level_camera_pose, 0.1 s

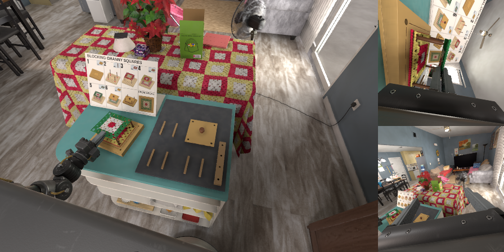R 520 182 210, -25 7 97, 96 -6 26, 110. L -404 684 487, 39 6 92, 2 -100 5, 5. Base. Camera 1584, 0 79 62, 100 0 0
R630546302475507597596494526110 L399671372539506592502400505005 B500500500

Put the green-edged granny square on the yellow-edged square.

L399671372539505592502400505000
